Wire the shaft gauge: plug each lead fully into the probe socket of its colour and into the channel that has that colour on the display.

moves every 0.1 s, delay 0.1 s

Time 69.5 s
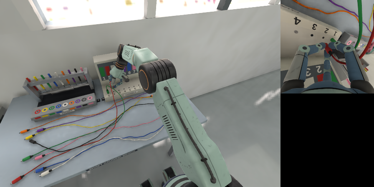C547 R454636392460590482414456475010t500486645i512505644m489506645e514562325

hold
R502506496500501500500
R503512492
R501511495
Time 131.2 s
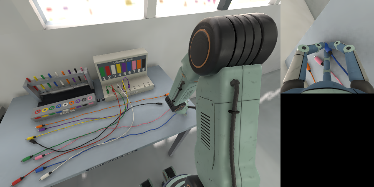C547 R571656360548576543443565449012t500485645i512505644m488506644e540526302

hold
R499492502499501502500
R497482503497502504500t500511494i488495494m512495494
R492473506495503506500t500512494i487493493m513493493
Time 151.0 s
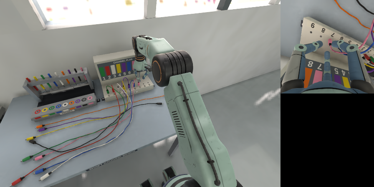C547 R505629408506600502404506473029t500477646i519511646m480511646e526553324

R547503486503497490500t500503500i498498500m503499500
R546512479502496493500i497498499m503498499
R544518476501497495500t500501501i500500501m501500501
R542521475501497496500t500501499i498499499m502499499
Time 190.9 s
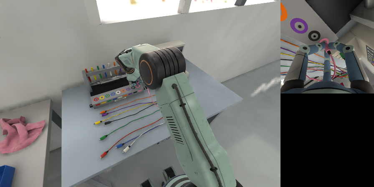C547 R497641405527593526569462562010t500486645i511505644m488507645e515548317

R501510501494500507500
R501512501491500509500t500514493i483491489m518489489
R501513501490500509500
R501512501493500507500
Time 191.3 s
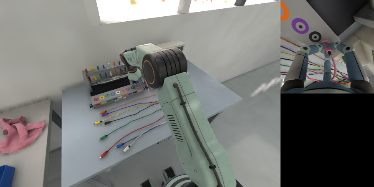C547 R496643405516597516572477566009t500487645i510505644m489508644e518551320

R500510501496500504500
R500510500
hold
hold
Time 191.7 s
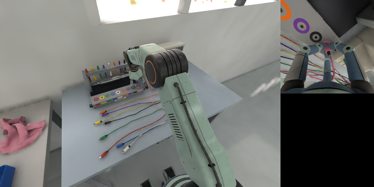C547 R497643405513598514573482566009t500487645i510505643m489507644e519551321

R499505500t500511494i485492492m516490491
R499501500t500503497i494498497m507495496
R499499500t500494501i505504502m496501501
R499497500t500491501i508506503m493504502
R496489497499500501500t500491502i509506503m492504502
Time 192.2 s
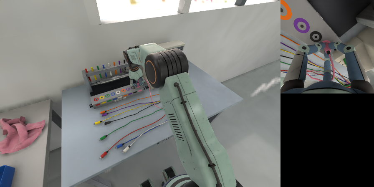C547 R497642405513598513573482566018t500482646i514508645m486509645e519551321

R492481493498500502500t500495501i506504502
R484477485496500504500i502502501m497501501
R477478476493501507500t500501500i499499500m501500500
R473485466492503509500t500505499i494496498m506497498
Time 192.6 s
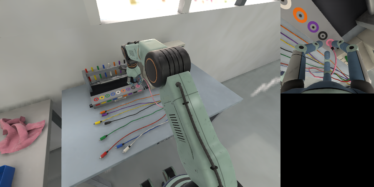C547 R490633398507600507574491567029t500477647i519511647m480511647e519547317

R474495459493505509500t500501500i499499500m501500500
R475501454494506507500t500503499i495498498m504498498
R476505452494507506500t500499500i500501500m499500500
R477507453495507506500t500500501i501501501m500500501
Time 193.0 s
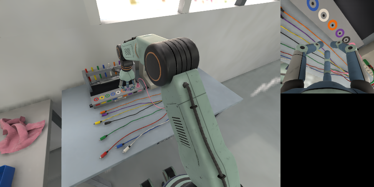C547 R478633379496600498580505560021t500480646i515509646m484509645e518538309

R478508453495508506500t500499501i501500501m498501501
R479508453495508506500t500503499i496497499m503498499
R478508452495508506500t500501500i500499500m499500500
R478510453496507506500t500504499i496498499m504498499
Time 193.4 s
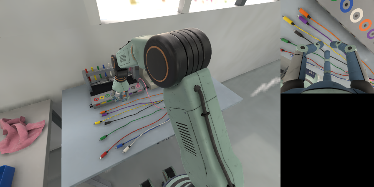C547 R468637358486599493585515550019t500481646i514508646m484509646e518530300

R479511454496507506500t500505498i495497497m506497498
R482513461496506505500t500499500i501501500m499501500
R485515469497505505500t500498501i503502501m498501501
R489514479498503504500
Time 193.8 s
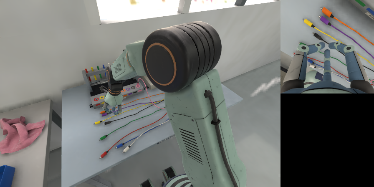C547 R460642340478597490588524541017t500482646i514508645m485509645e517527294

R494509488
R497505495499500501500
hold
hold
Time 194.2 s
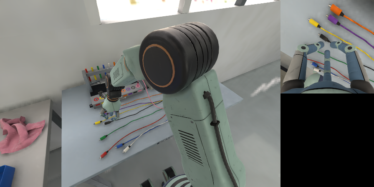C547 R458645337476596489588527539020t500482647i515509646m484509646e516528294

R500500500
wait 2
R493508497501502499500
R487516495501503498500
R488519495501502497500
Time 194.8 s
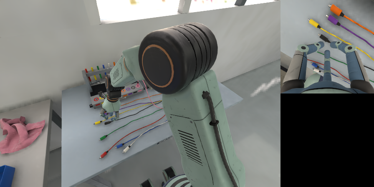C547 R456647336476597490589526538020t500482647i515509646m484509646e513529295

R492518497501501497500
R496514498501500498500
R498511499
R497506499
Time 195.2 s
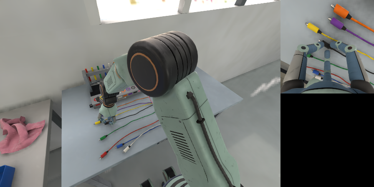C547 R453654335480598492590522537020t500482646i515509646m484509646e510532296

R496505498
R495505497499500503500
R496506497497500506500
R499506498495500511500t500499501i496498499m504498499
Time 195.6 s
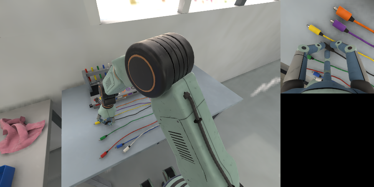C547 R451655334476597491589526537018t500485644i515509646m484509646e510533297

R501506500493500515500t500501500i494496497m507497497
R503506502493500517500m506497497
R503505502493500517500t500503500i496498498
R503505501493500518500t500503499m505498498
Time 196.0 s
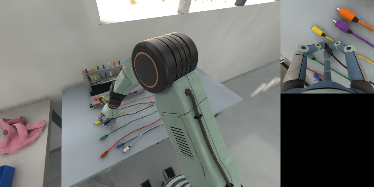C547 R451656334456588482581548533014t500484645i512506645m487507645e513534302

R502504502493500517500t500504499i495498498m506498498
R501503502495500511500t500505498i494497498m507497498
Rt500506498i493497497m508497497
Rt500507497
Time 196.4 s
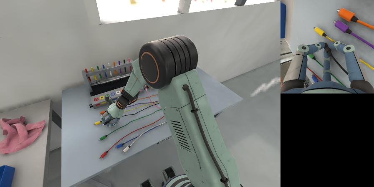C547 R451656334440576475570565529012t500484646i511505644m487505644e515538307

Ri493497496m509497496
R500500500t500509496i490496495m511496495
R501491502501499498500t500510495i489495494m512495494
R502480504503499496500t500511495i488494493m513494493
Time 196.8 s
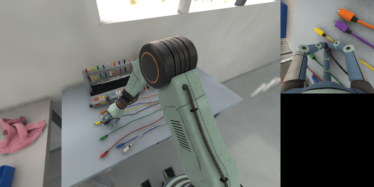C547 R451656334440576475570565529012t500485645i511505644m487506645e516537306

R507471510505498493500i488494494m513494494
R512467517506497490500
R518471525508496487500
R522479531509495484500t500511495i486493492m514492492
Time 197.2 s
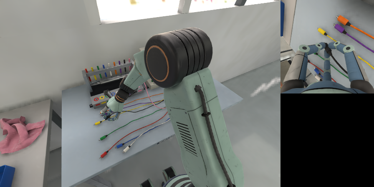C547 R456643340451585479576553536011t500486645i511506645m488507645e520530299

R524486534510495484500t500512494i484492490m516491490
R526488535510495485500t500514492i482491488m518490488
R527490534510495485500
R527491535511494485500
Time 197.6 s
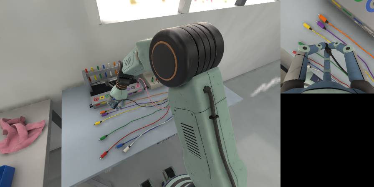C547 R467637355473596489583529548010t500486645i511505645m488506645e521529299

R526492535512494485500t500513493i483491489
R526492535512495485500
R525493535512495486500
R525495537513494486500
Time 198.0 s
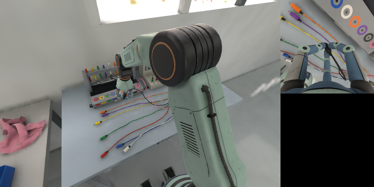C547 R480633371495600505582502558010t500486645i511505644m488506645e521530301

R522498538513494487500
R519501541513494487500
R511506540511495489500
R503511536509495492500
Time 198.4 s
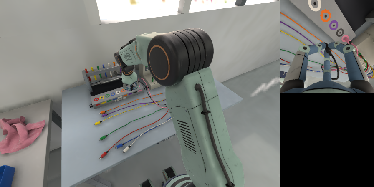C547 R489632389512596523574476562010t500486645i511505644m488506645e518535306

R499510526506497495500
R499507516503498496500
R499504507502499498500
R500502502
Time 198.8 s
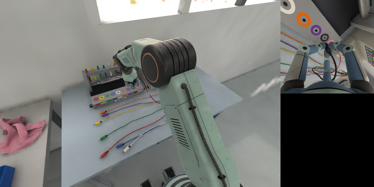C547 R489636399518593531570466563010t500486645i511505644m488506645e516540310

hold
hold
hold
R497502502499501495500
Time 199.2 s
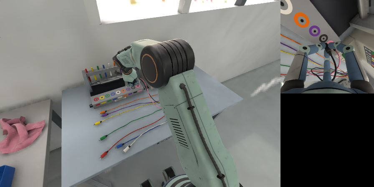C547 R489636399518593532570466563010t500486645i511505644m488506645e516540310

R494505503499502491500
R492508503498503490500
R494508503498503492500
R499507502500501495500
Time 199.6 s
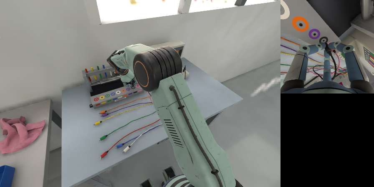C547 R487638400531591528567458561010t500486645i511505644m488506645e510548314

R502507500
R502506499500500500500m519491489
R502506500499500501500
R501508501496500504500
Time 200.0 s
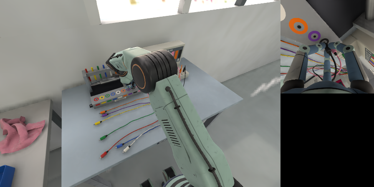C547 R488641400532590528566457561010t500487645i511505644m488507645e510549315

R501510501493500508500
R502511501490500511500
R501513501489500511500
R500512501492500508500
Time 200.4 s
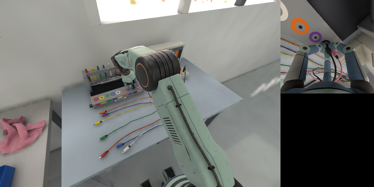C547 R488643401519597517571475565009t500488644i511506644m489508644e513551319

R500510501495500505500
hold
hold
hold
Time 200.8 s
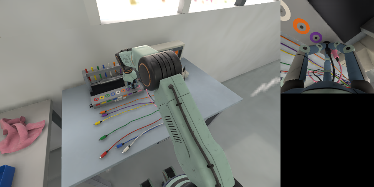C547 R488644401515598513572480566009t500488644i510505643m489507644e514552320

R500505500t500510495i485492492m515490491
R500501500t500503498i494497497m506495496
R499499500t500494501i504503502m496501501
R499497499t500491502i508506503m493504502
R496490497499500501500t500491502i509507503m492504502
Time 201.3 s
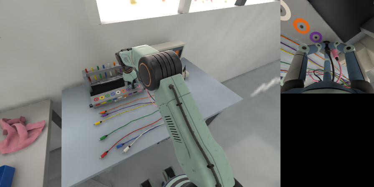C547 R488643400515598512572481566017t500482646i514507645m485508645e514552319

R492482493t500495501i506504502
R485478486496500504500t500499500m498501500
R478478478493501508500t500502500i499499500m501500500
R474485470492503509500t500505498i494496497m506497498
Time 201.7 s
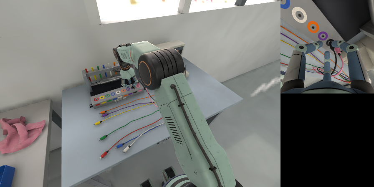C547 R481634395509599507574489567028t500478647i519511647m481511646e514548316

R471494463492506509500t500502500i498499499m502499500
R470502461492508509500t500502499i496498498m503498499
R471506460493509509500t500498501i502501501m498501501
R472508459494510508500t500502499i498499499m503498499
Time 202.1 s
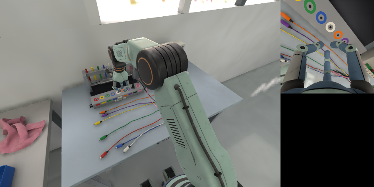C547 R468634377495600496581506559021t500481646i516509645m484509646e513542310

R473509459495510508500t500501501i500500501m500500501
R473511460495510508500t500502499i498499499m502499499
R474513461495509508500t500501501i500500501m500500501
R477515466496508507500t500502499i498499499m503498499
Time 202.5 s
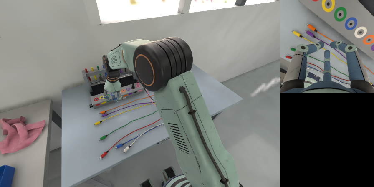C547 R456639360483598491587519545019t500482646i515509645m485509646e512536303

R481516473497506506500t500498501i502501501m498501501
R488514483498504505500t500502499i497498499m503498499
R494510491499502503500t500499501i501501501m499501501
R497505496499501501500
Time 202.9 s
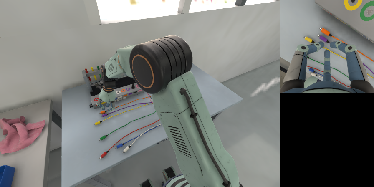C547 R450645351476597490588526539017t500483646i514508645m486508646e511536302

R499502499
hold
R500500500
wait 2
R499506499498500505500
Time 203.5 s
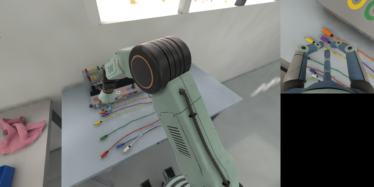C547 R449645351476596489589526538020t500482647i515509646m485509647e510536302

R499511498496500510500
R499513498495500512500
R499513498495500513500
R499516498494500515500
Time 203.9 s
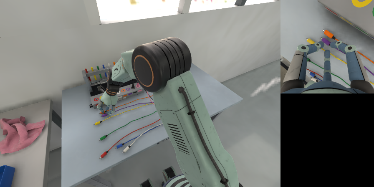C547 R448650350460590483583543536020t500482647i515509646m485509647e512538306

R499517499494500515500t500499500i502501500m498501500
R497511500496500509500
R496504499499500501500t500497500i503501500m497502500
R493500496502500496500
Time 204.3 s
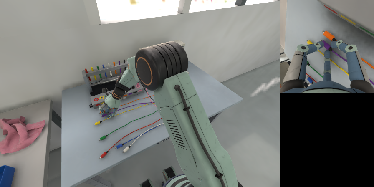C547 R447655349449583478576556533023t500480647i517510646m483510647e512542310

R492499495503500493500t500501500i501500500m500499500
R497496498505500489500t500505498i496498498m505497498
R502494501507500485500t500503500i497499500m502498500
R502495501507500483500t500502499i497499499m503498499
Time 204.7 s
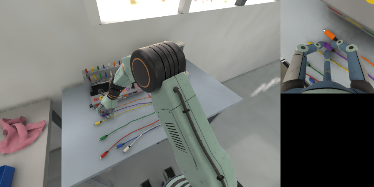C547 R446653348463592484584540536019t500483646i516509645m485509646e510540306

R500499500507500484500t500499501i500500501m499500501
R498504500505500489500t500502499i498499499m503499499
R498508500502500495500t500499501i502501501m499501501
R497506499501500498500i500500501
